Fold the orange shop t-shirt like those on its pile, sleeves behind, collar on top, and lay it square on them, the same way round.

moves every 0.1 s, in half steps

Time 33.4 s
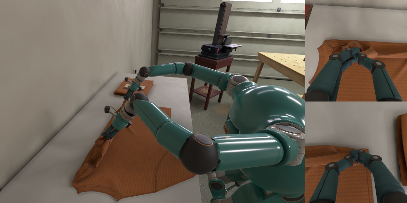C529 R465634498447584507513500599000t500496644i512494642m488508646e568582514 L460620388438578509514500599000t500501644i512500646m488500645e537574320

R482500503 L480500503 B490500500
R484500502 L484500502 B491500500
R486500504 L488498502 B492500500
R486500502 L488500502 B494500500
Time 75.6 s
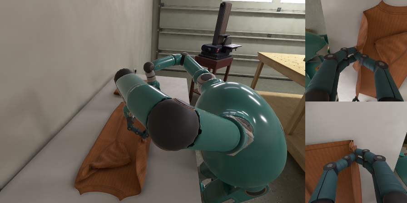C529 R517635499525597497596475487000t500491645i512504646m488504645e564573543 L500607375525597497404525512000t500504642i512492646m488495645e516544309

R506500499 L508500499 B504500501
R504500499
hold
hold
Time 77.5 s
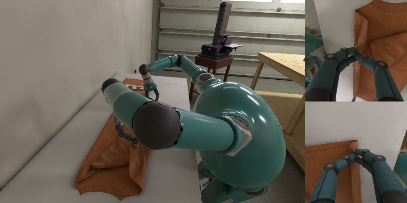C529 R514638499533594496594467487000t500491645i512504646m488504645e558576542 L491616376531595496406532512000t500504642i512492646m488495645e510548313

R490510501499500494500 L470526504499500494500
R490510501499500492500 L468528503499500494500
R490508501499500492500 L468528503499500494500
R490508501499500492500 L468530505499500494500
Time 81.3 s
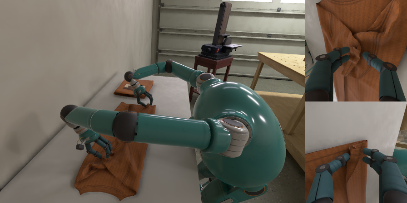C529 R502646501555583493582445488031t500476645i512523646m488523646e539585533 L456642380548587493413549512031t500524645i512477646m488477647e490575346

R498498500500500502500 L496498501
R498492500501500506500 L496494501501500506500
R494484501502500512500 L496486501503500510500
R492480501502500516500 L494480501502500512500
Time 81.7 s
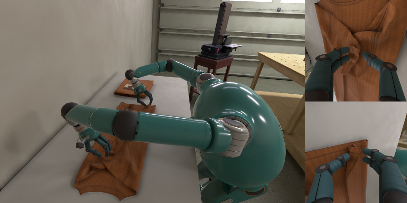C529 R501643501549587493586450488031t500476645i512523646m488523646e540584534 L455640380544590494411544512030t500524645i512477646m488477647e491573344

R492478501502500516500 L492480501502500514500
R492478501502500516500 L492482501502500514500
R492480501502500516500 L494482501502500514500
R496478501503500518500 L503478504502500514500
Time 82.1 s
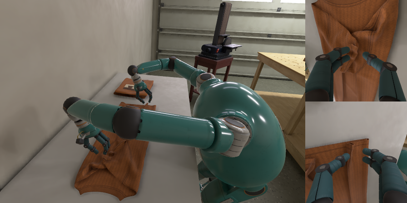C529 R499639501538592495591461487031t500476645i512523646m488523646e544580536 L453637381534594495407534513030t500524645i512477646m488477647e492568340

R502472498503500520500 L511472508502500516500
R506468497503500520500 L518470512503500518500
R506468497503500520500 L520470511503500518500
R506470497503500520500 L520470509503500518500e522460471
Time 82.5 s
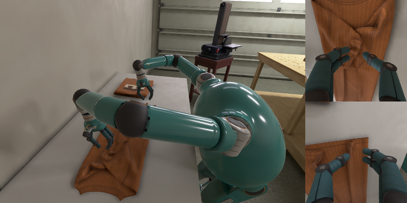C529 R500633501525597497596474487031t500476645i512523646m488523646e551576539 L457631383523597496404523513030t500524645i512477646m488477647e496560334

R506472497503500520500 L520470509503500518500e523460475
R506470497503500522500 L520470511503500518500e525462474
R505468495503500522500 L520470511503500518500
R506470497503500520500 L520470509503500518500
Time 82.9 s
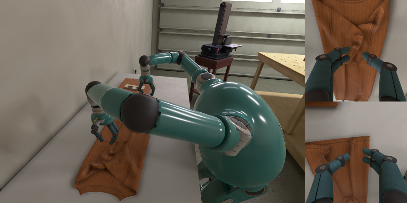C529 R501626500507600500599493486031t500476645i512523646m488523646e558572541 L461624385507600498401507514030t500524645i512477646m488477647e501551328

R506470497503500520500 L518470510503500518500
R504482497500500512500 L511482508502500512500
L505494503
R498500500500500500500
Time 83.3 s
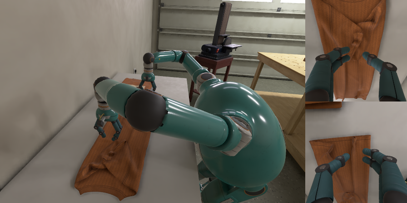C529 R501623500500600500599500486031t500476645i512523646m488523646e563570542 L463620386500600499401500514030t500524645i512477646m488477647e504548326

hold
R500500500
R508514501499500492500 L504500501
R516530502497500482500 L508500501
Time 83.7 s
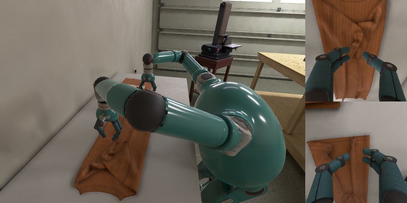C529 R502624500502600500599498486031t500476645i512523646m488523646e562570542 L463620386500600499401500514030t500524645i512477646m488477647e504548326

R521538503497500478500 L512500500
R523538503497500478500 L516500500
R523538503497500476500 L518502501
R523538503497500476500 L518502501
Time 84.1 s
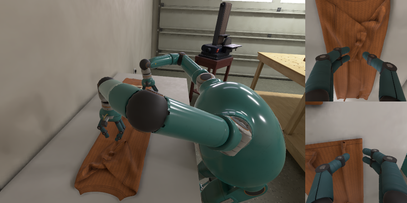C529 R507632500519598497597481486031t500476645i512523646m488523646e559573542 L467620387500600499401500514030t500524645i512477646m488477647e505547324

R521540503497498478500 L518502501
R521540503497500478500 L523502503
R512532502498500484500 L525502503502500498500
R500526502 L524502501
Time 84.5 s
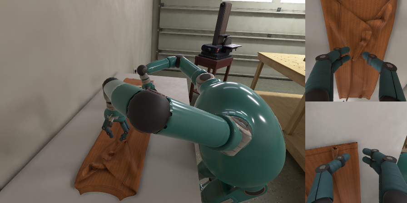C529 R511640501534594495593466487031t500476645i512523646m488523646e556577541 L472621387500600500401500514030t500524645i512477646m488477647e506546323

R494526501e493500497 L524502501
R492524501e492502497 L525502503
R488514502 L527502502
R482508503 L527502502
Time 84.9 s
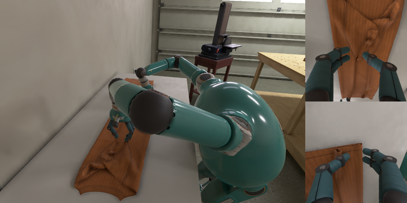C529 R509645501534594495593466487031t500476645i512523646m488523646e554578541 L478621387500600500401500514030t500524645i512477646m488477647e507546321

R476504503 L527502502
R476502503 L525502503
R476500503 L524502501
R476502503 L524502501
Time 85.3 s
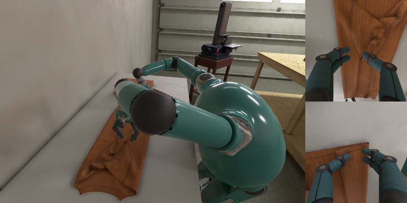C529 R504645502534594495593466487031t500476645i512523646m488523646e550580539 L483622388500600500401500514030t500524645i512477646m488477647e508545320

R476502503 L525502503
R478502503 L523502503e508490499
R478502503 L520502501
R476502503 L520502501
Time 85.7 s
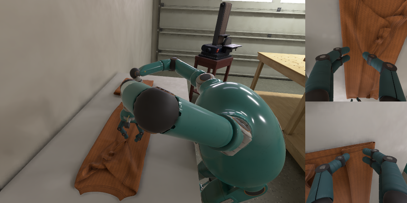C529 R500646503534594495593466487031t500476645i512523646m488523646e547581538 L488622388500600500401500514030t500524645i512477646m488477647e509543320

R476500503 L518500501
R476502503 L516500502
R476502503 L514502502
R478502503 L512502500
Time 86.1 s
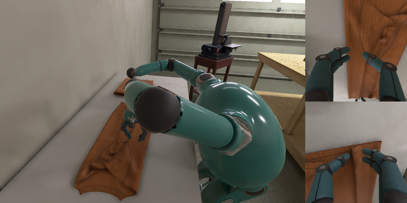C529 R494646503534594495593466487031t500476645i512523646m488523646e543583535 L492623388500600500401501514030t500524645i512477646m488477647e510543319

R486502502 L508500501
L502500502502500500500
L500500500
hold
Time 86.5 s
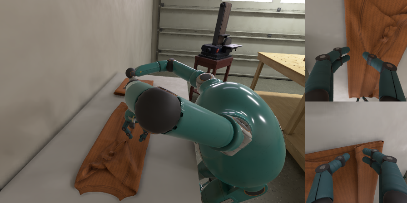C529 R492646504534594495593466487031t500476645i512523646m488523646e541583535 L492622389501600501401500514030t500524645i512477646m488477647e510543319

hold
R492492503501500504500
R484482504501500506500
R480476503501500508500
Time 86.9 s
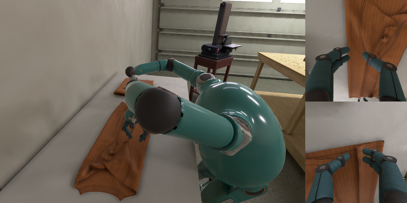C529 R491644504532595496594468487031t500476645i512523646m488523646e541583535 L492622389501600501401501514030t500524645i512477646m488477647e510543319

R478476503501500510500
R478476503501500510500
R478476503501500508500
R474480504501500508500
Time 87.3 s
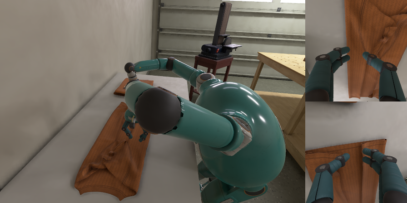C529 R485639505524597497596475487031t500476645i512523646m488523646e541581534 L492622388501600501401501514030t500524645i512477646m488477647e510543319

R466484505501500510500
R460488506502500512500e486490490
R458488504504500512500
R460486504503500510500
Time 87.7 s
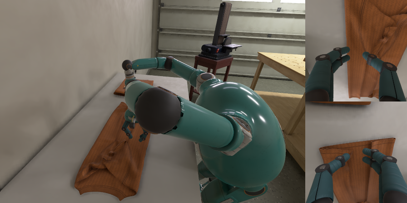C529 R476636506517599498598483486031t500476645i512523646m488523646e538579532 L492622388501600501401501514030t500524645i512477646m488477647e510543319

R460488504501500510500
R460488506502500512500
R460488506502500512500
R460486504502500512500
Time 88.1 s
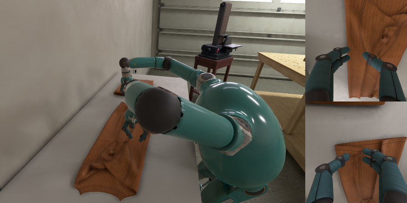C529 R467633507509600499599491487031t500476645i512523646m488523646e534579529 L492622389501600501401501514030t500524645i512477646m488477647e510543319

R460488504502500512500
R460488506502500512500
R462488505501500510500
R474490504501500508500
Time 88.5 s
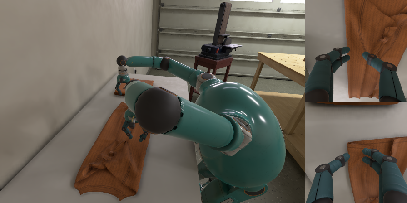C529 R459630508501600500599499486031t500476645i512523646m488523646e531578526 L492622388501600501401501514030t500524645i512477646m488477647e510543319

hold
R498500500
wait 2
R500500498
B500499500
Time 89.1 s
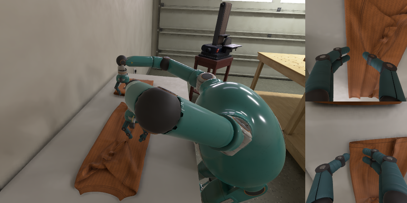C529 R458630508500600500599500486031t500476645i512523646m488523646e531578526 L492622388501600501401501514030t500524645i512477646m488477647e510543319

R499500496 B500498500
R499500496 B500498500
R499500494 B500497500
R499500490 B500496500
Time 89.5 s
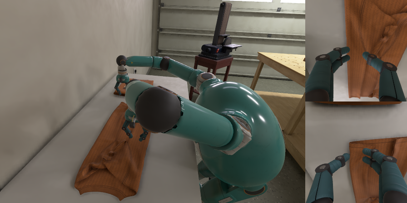C529 R458630508500600500599500486031t500476645i512523646m488523646e531578526 L492622389501600501401501514030t500524645i512477646m488477647e510543320

R499500490 B500495500
R499500490 B500495500
R498500488 B500494500
R498500486 B500493500
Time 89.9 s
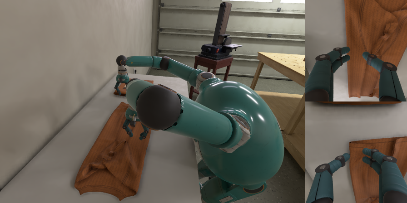C529 R458630507500600500599500486031t500476645i512523646m488523646e530578528 L493622392501600501401501514030t500524645i512477646m488477647e510543322

R498500486 B500493500
R498500486 B500492500
R497500482 B501492500
R497500480 B501491500
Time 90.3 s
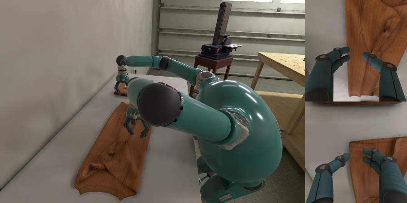C529 R458630508500600500599500486031t500476645i512523646m488523646e529578530 L493622395501600501401501514030t500524645i512477646m488477647e511543325

R497500480 B500490500
R499500480 B500489500
R499500478 B500489500
R497500476 B500489499
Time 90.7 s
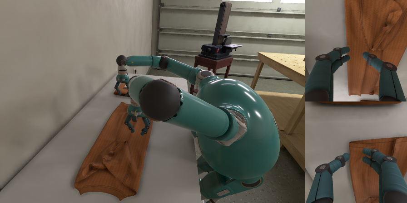C529 R458630507500600500599500486031t500476645i512523646m488523646e528579533 L494622400501600501401500514030t500524645i512477646m488477647e511543330

R496500474 B500488499
R497500476 B500487500
R496500474 B501487500
R496500474 B501487500
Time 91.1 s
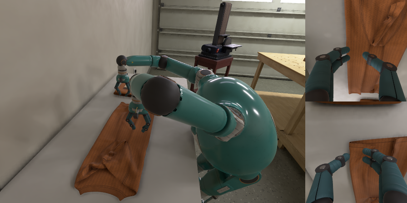C529 R458630508500600500599500486031t500476645i512523646m488523646e527579536 L494622405501600501401500514030t500524645i512477646m488477647e512543335

R496500470 B500486500
R496500470 B500485500
R498500470 B500485500
R496500470 B500485500
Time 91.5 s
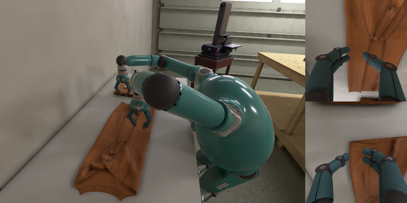C529 R458630507500600500599500486031t500476645i512523646m488523646e525579540 L495622412501600501401500514030t500524645i512477646m488477647e513543342

R495500468 B501484500
R495500468 B501484500
R495502468 B500484500
R497500466 B500484500
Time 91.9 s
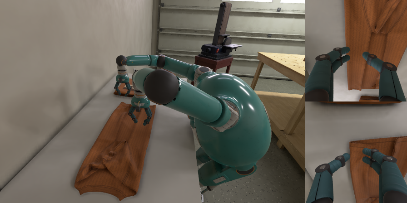C529 R458630507500600500599500486031t500476645i512523646m488523646e523579543 L496623419501600501401501514030t500524645i512477646m488477647e513543349

R497498466 B500483500
R495500466 B500483500
R495502466 B501483499
R495500466 B501483499
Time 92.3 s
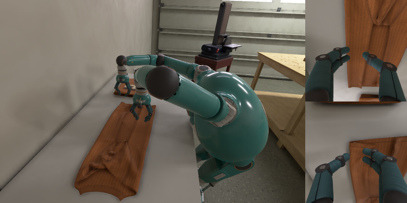C529 R458630507500600500599500486031t500476645i512523646m488523646e522579547 L496622425501600501401501514030t500524645i512477646m488477647e514543356

R495500464 B500483500
R495500464 B500483500
R497500466e489490477 B500483500
R495500464e488490475 B501482500
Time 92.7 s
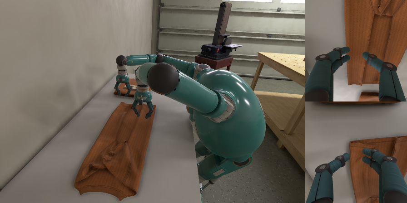C529 R458630507500600500599500486031t500476645i512523646m488523646e520579549 L497622434501600501401500514030t500524645i512477646m488477647e515543364

R495500464e489500477 B501482500
R495502466e486504476 B500483500
R495500466 B500483500
R497496462 B500483500
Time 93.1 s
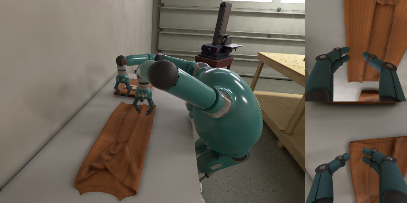C529 R458630507500600500599500486031t500476645i512523646m488523646e518578551 L498622441501600501401500514030t500524645i512477646m488477647e516543371

R497502468 B500483500
R495500466 B501483500
R495500466 B501483499
R495500466 B500483499
